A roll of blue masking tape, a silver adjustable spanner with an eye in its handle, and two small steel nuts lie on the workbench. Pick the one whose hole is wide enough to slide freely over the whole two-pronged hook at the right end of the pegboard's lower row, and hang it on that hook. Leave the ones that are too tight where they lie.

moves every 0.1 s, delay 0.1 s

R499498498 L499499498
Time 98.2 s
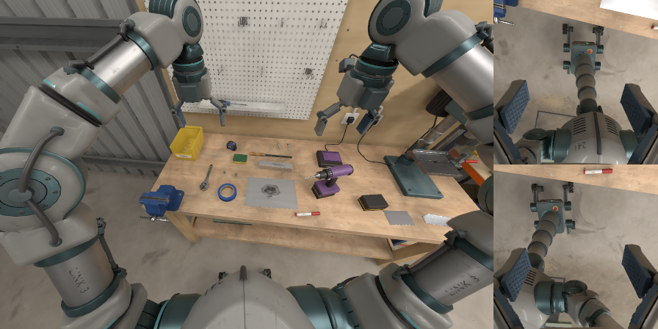C550 R555565335500600500600500506096e596548277 L468569347500600500600500507096e429544283

L498505500
L497516503500500500496e489507509
R498499499 L495529507e479513515
L494540511500500500490e474520521
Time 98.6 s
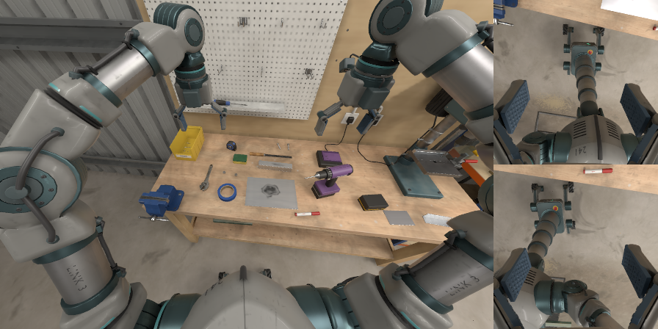C550 R555564335500600500600500506096e595548277 L467574349499600500600501507093e427545284

L493546512e476522521
L494548513500501499492e481519517
L495548512e486516514
L495548512501501500490e486521518
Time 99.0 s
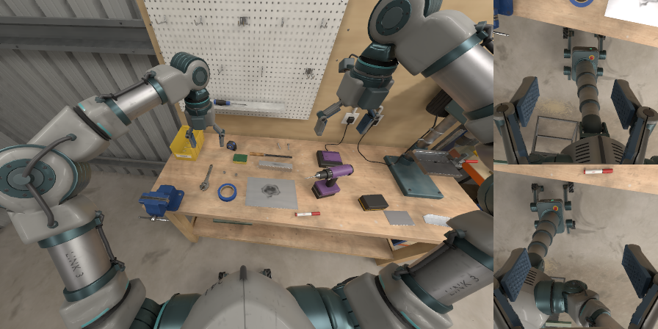C550 R555565335500600500600500506096e596548277 L465595355500600499600500506078e417553292

L494548512e486526520
L494549513500501499490e489524518
L494549513e494521516
L494549513501501500492e496520516
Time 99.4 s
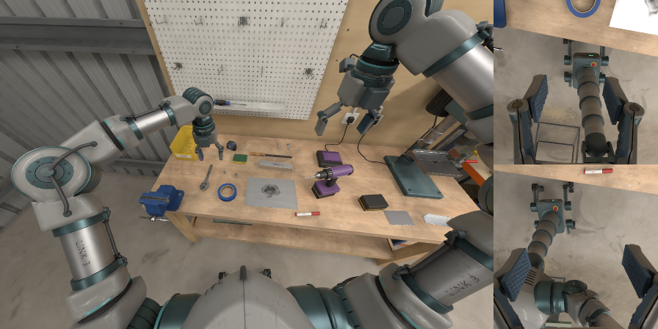C550 R556564335500600500600500506096e596548277 L463618361500600499600500504061e411562299

L494549512e497521516
L495548512500500500496e499522516
L495548513500500499500e501524517
L495549513501501499500e501525516
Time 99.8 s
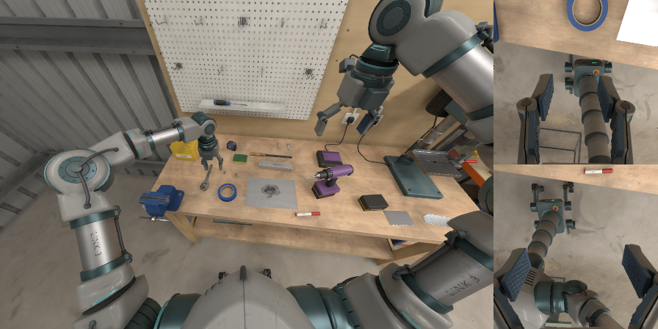C550 R556565335500600500600500506096e596548277 L461640367500600499600500504050e410571306

L494549513e500529516
L494548512501501500500e499536518
L495548511
L495549511
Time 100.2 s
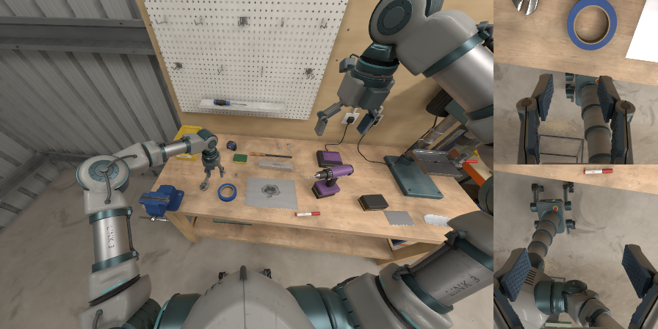C550 R556564335500600500600500506096e596548277 L459663373500600499600500502050e409584313

L495550510
L496550509
L497547506
L498543504
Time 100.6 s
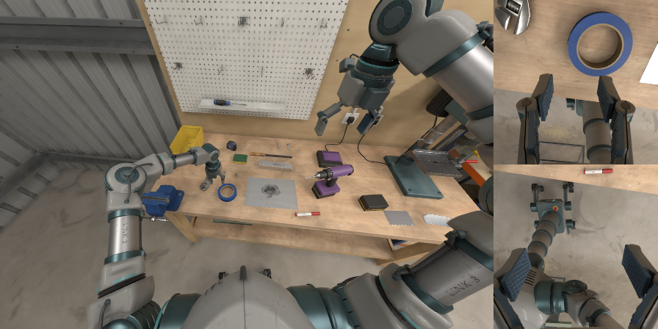C550 R556564335500600500600500506096e596548277 L457685377500600499600500502050e411598318

L498535502
L499525500
L499514500
hold
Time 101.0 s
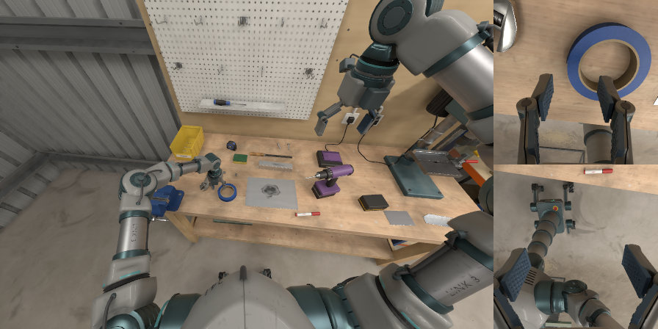C550 R556564335500600500600500506096e596548277 L457700379500600500600500502050e413609321

L500499499
hold
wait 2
L499498498
L499496497
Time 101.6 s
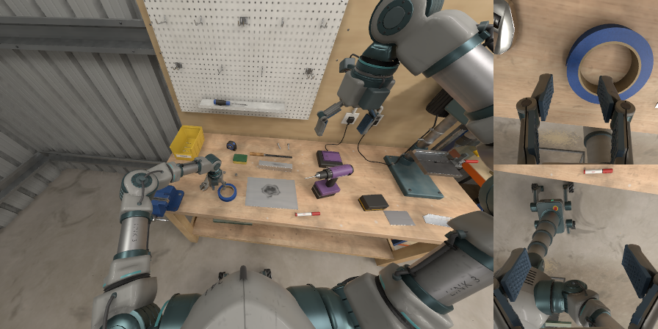C550 R556564335500600500600500506096e596548277 L457701379500600500600500502050e413610321

hold
hold
hold
L499507502
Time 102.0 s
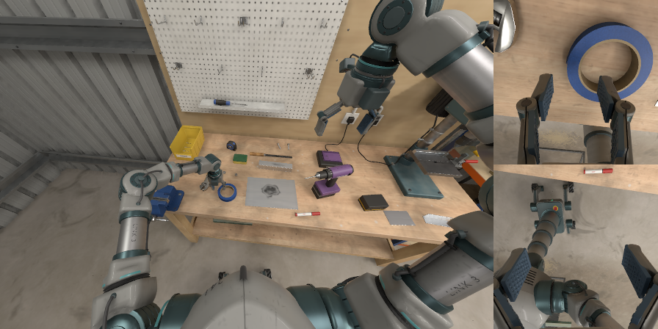C550 R556564335500600500600500506096e596548277 L457700378500600500600500502050e413610321

L499516504
L499520503
L499519502
L499516500
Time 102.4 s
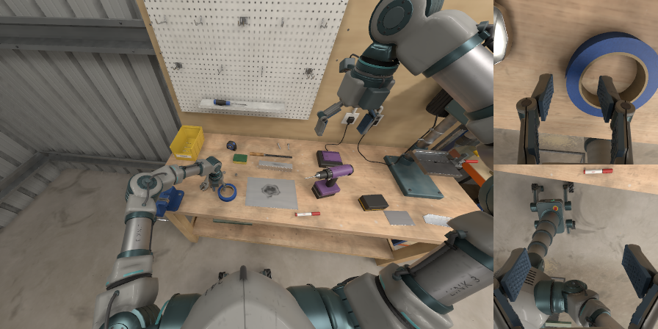C550 R556565335500600500600500506096e596548277 L457707380500600500600500502050e415615322

L499512498
L500506498
hold
hold
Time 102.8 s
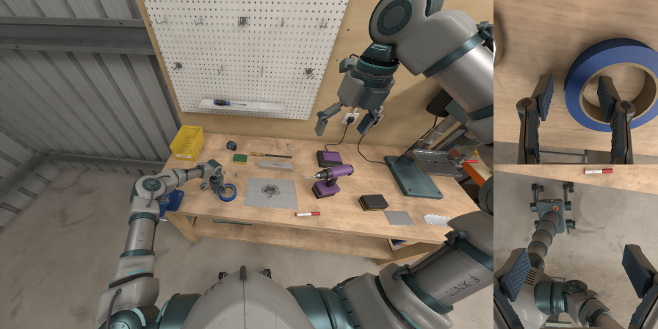C550 R556564335500600500600500506096e596548277 L457712380500600500600500502050e416619322

L499498499500500500460
L499498499500500500460
L499499498500500500460
L499499498500500500461
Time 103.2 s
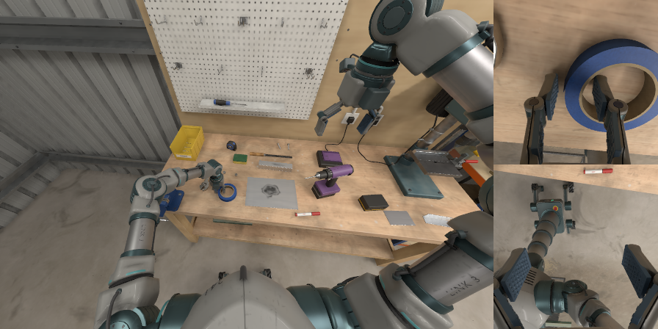C550 R556564335500600500600500506096e596548277 L457712380500600500600500502030e416619322

hold
hold
hold
hold
L499487499
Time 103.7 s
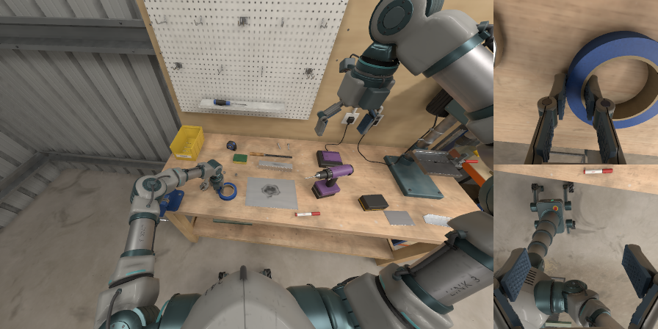C550 R556564335500600500600500506096e596548277 L457712380500600500600500502019e416619322

L499475499501500500500
L500461500504500500500e493474497
L501453501508500500500e490465494
L502451502512500500500e488465492
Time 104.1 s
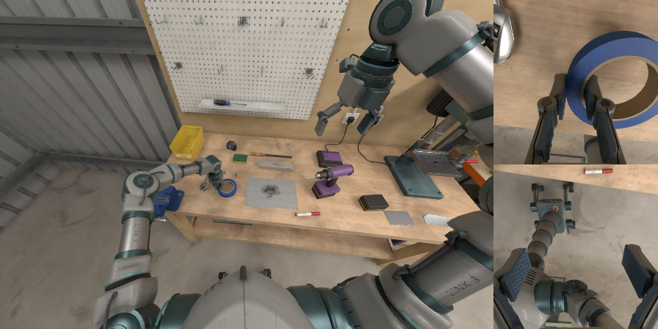C550 R556565335500600500600500506096e596548276 L457700381500600505600500502019e414612321

L503454504516500500500e483475490
L503455507518500500500e484480490
L504456508518500500500e490477490
L506456509517500500500e496475491
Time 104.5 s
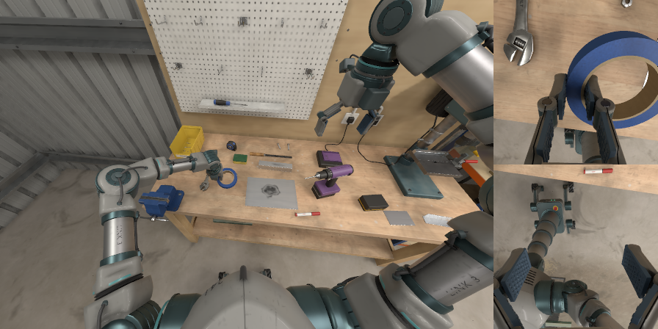C550 R556565335500600500600500506096e596548277 L459680384499596529600500502019e407598317

L508457510517501500500e500476492
L508457511518501500500
L508458512518500500500
L509457513518500500500
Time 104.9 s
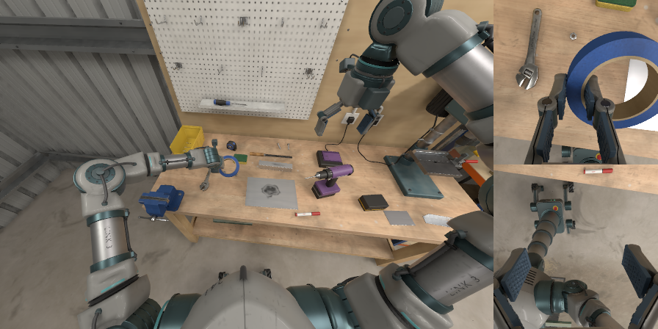C550 R556564335500600500600500506096e596548277 L462662389499584554600500501019e405587312

L509457513518500500500e505485495
L509457512518500500500e506486496
L509458512516500500500e506489497
L508464510511500500500e507491498
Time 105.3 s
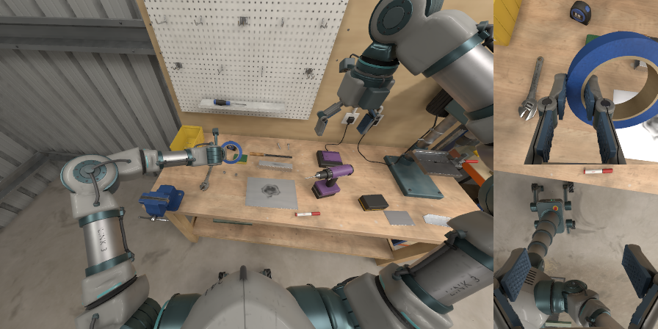C550 R556564335500600500600500506096e596548277 L466644395499567574600500501019e407580310

L506473507505500500500e507493499
L502484503502500500500
hold
hold
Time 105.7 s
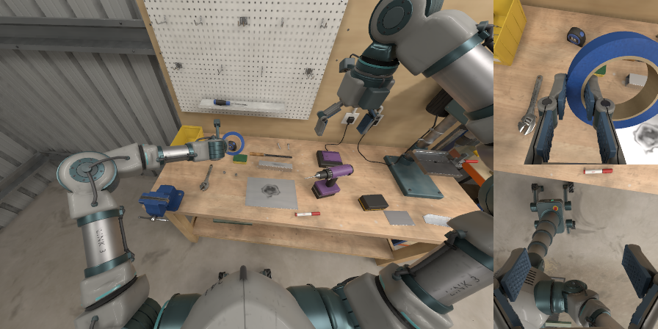C550 R555564335500600500600500506096e596548277 L469634398498562579600501502019e409576309

hold
hold
hold
L499499498
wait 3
B502498499
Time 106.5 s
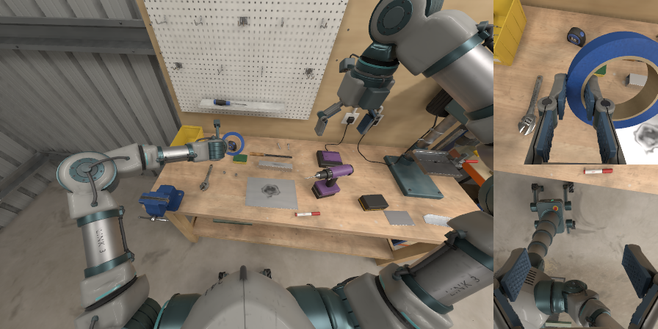C550 R556564335500600500600500506096e596548277 L469635398498562579600501501019e409576309

B508491495
B517481490
L504500502500500500500 B526472485
B532464481
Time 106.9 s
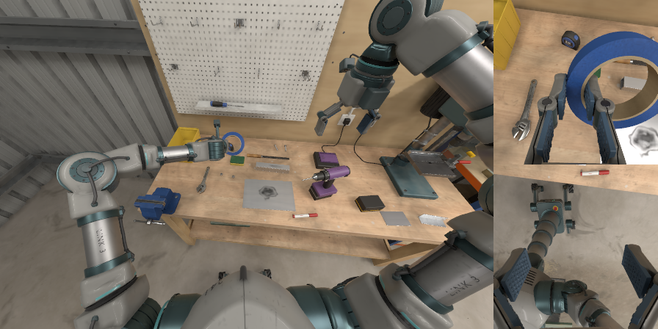C550 R557563336501600501600499506096e599548278 L470634399499561579600500501019e411576309

B537458478
B541455476
B542454475
B540456476
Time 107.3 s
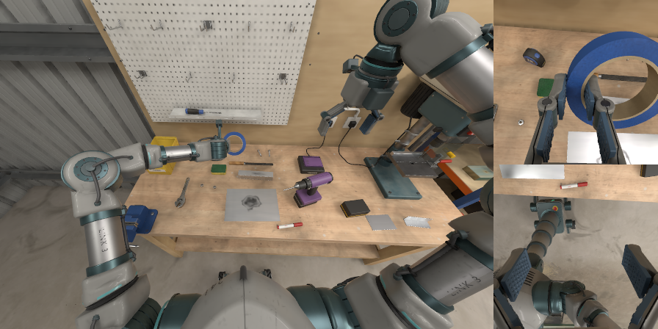C550 R558565336500600500600500506096e596548275 L471635398499562579600501501019e409576306

B537460478
B533466480
B527472484
B519480489
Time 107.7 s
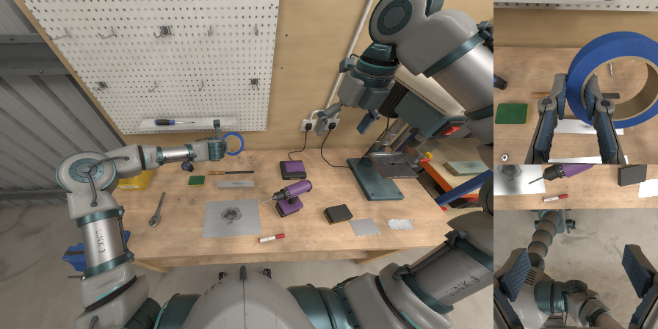C550 R555565335499600500600501506096e592548275 L468635398498562579600501501019e404576305

B510489494
hold
hold
hold
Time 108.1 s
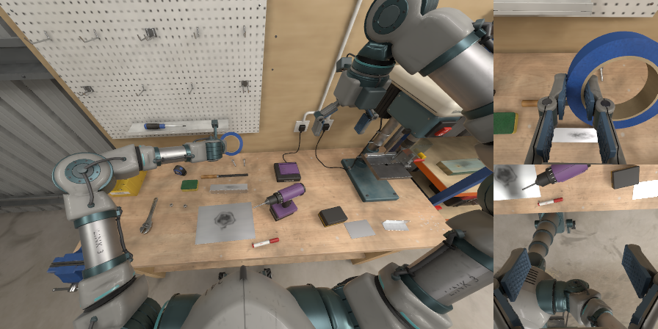C550 R553565334499600500600501506096e591547276 L466635397498561579600501502019e404576307

hold
hold
hold
hold
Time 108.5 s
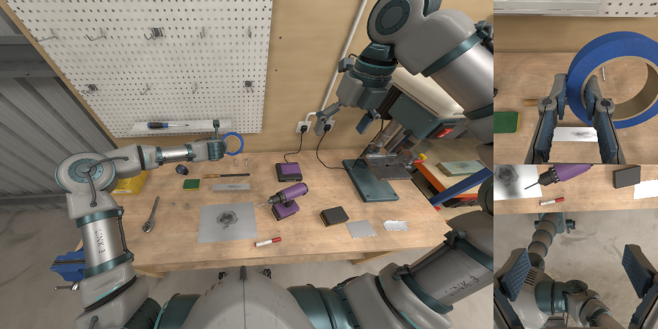C550 R555564335500600500600500506096e596547277 L469635398499561579600500501019e409576308

hold
hold
hold
L500492502503500500500
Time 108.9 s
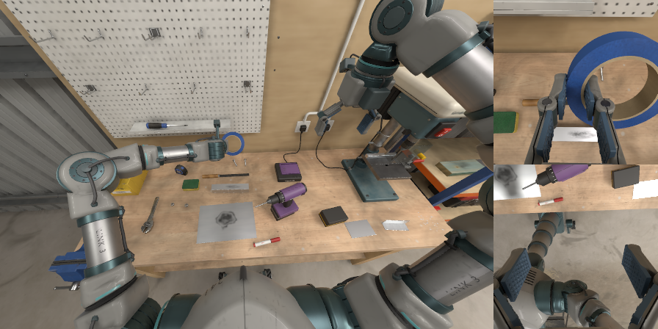C550 R556565335500600500600500506096e595548277 L468635398498561579600501501019e408576309

L503485506506500500500
L506481507510500500500
L507479508514500499500
R500499498 L507477508516500499500
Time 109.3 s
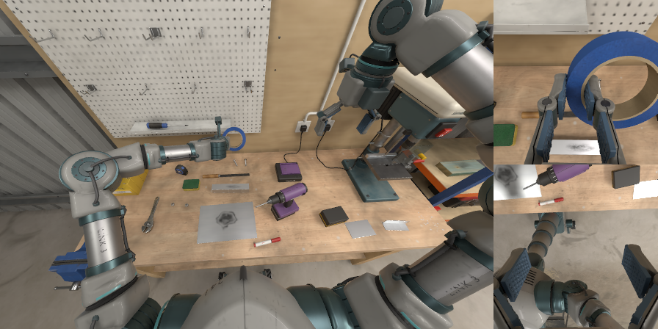C550 R555564335500600500600500506096e596548277 L471629401498552585600501502019e410576309

L507477509516500500500e507502504
L507477509517500500500e509503505
L507476509517500500500e508505506
L507476509517501500500e508507507
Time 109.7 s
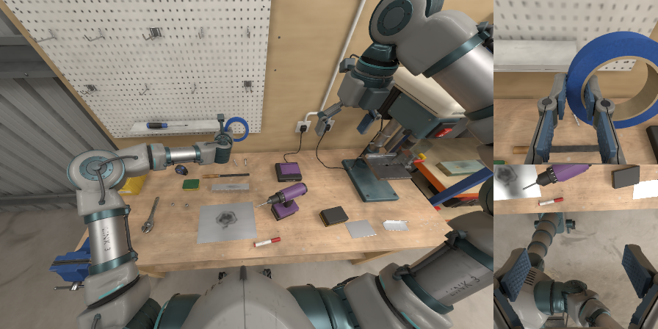C550 R556565335500600500600500506096e596548277 L474619406498530596600500502019e412576310

L507476509517500500500
L507477508516500500500
L507477508514500500500
L506479507509500500500
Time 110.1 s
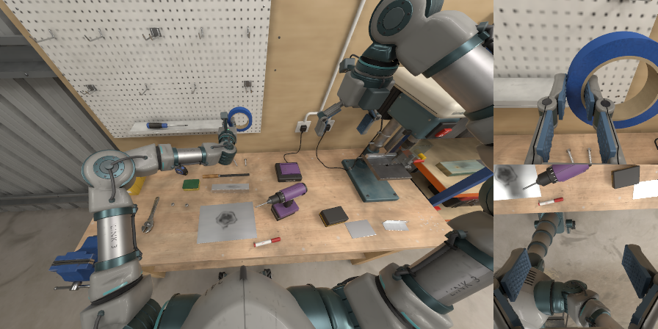C550 R556565335500600500600500506096e596548277 L478609411499506600600500501019e416579313

L505483506e509499502
L502489502e506497500
L500495499501501499500e502500500
L498498498
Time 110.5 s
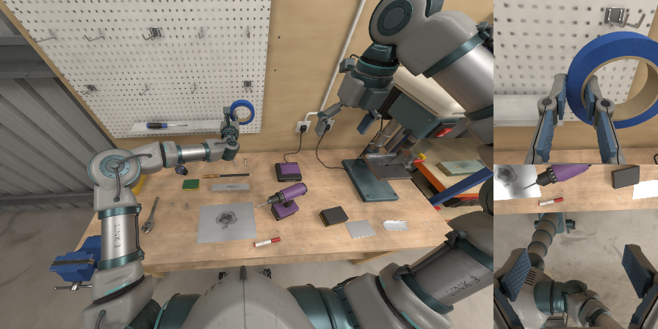C550 R556565335500600500600500506096e596548277 L480604413499500600600500501019e419579314

hold
L499497500
L503491505
L507484510
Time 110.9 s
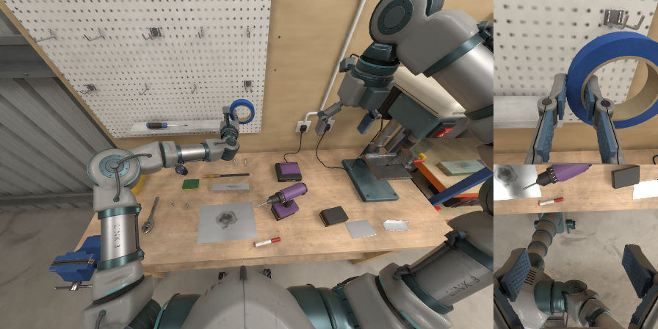C550 R556564335500600500600500506096e596548277 L480603414499500600600500501019e419579314

L510479515500500500500
L511477518
L510480521e524501505
L507484524
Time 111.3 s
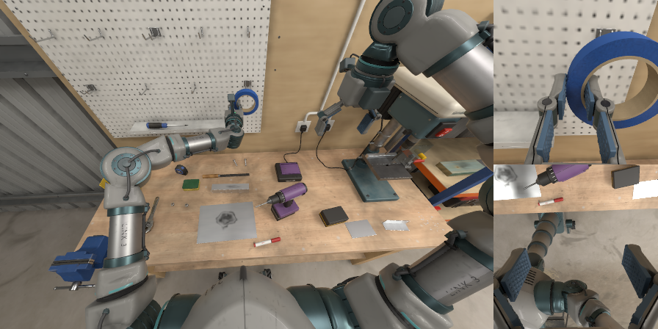C550 R556564335500600500600500506096e596548277 L485595422499500600600500501019e425578315

L503489525
L500495525
L498499524
L498504520
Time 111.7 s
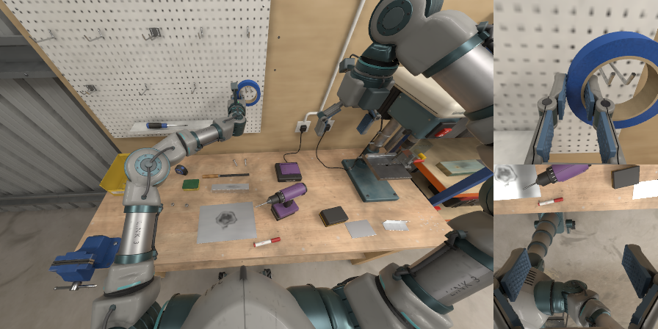C550 R555565335500600500600500506096e596548277 L487592434499500600600500501019e434582318

L498509514
L499512508e513514505
L499513504
L499510502
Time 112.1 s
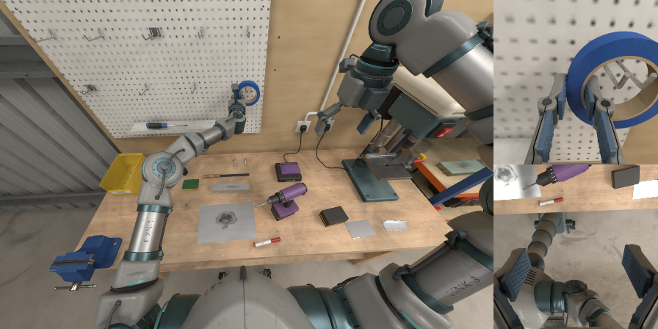C550 R555565335500600500600500506096e595548276 L487596440499500600600500501019e440588320

L499509501
L498507500
L498503499
hold
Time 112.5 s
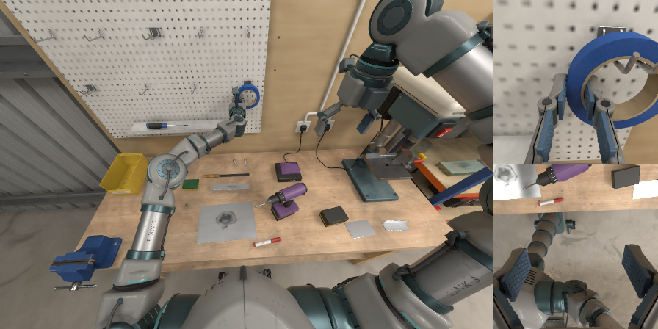C550 R555565335500600500600500506096e595548276 L487601442499499600600500501019e441592321

hold
L498500498500500500521
hold
hold
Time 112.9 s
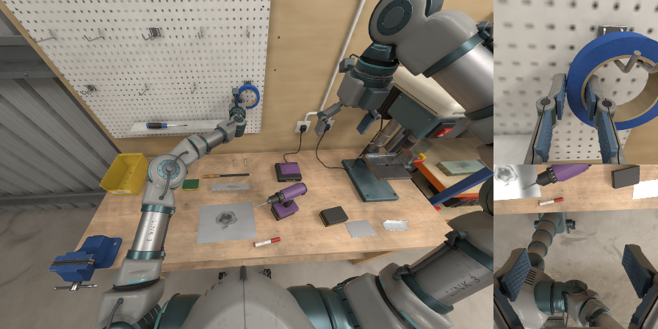C550 R555565335500600500600500506096e595548277 L487601442499500600600500501027e441592322

L499498498
L499498493
L499498484
L498497472e484484495
